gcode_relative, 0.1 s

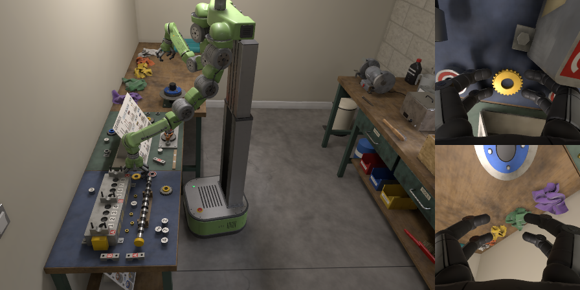R 281 -569 1127, 17 -33 -93, 88 47 0, 52, tips 19 -34 134, 18 34 133, -18 34 134, -18 -34 134. L 546 323 801, 0 0 -100, 100 0 0, 49, tips 18 33 132, 18 -32 131, -18 -33 131, -18 33 131. Base. Camera 482 1741 2023, -22 -78 -58, -97 23 5

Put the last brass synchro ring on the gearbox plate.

T1 G91 G1 X0.0 Y0.0 Z0.0 A0.0 B0.0 C0.0 S52.3
T2 G91 G1 X0.0 Y0.0 Z0.0 A0.0 B0.0 C0.0 S45.9
T2 M100 (thumb) 0.0 -2.7 -0.6
T2 M100 (index) 0.0 3.4 -1.0
T2 M100 (middle) 0.0 3.0 -0.9
T2 M100 (ring) 0.0 -2.9 -0.9
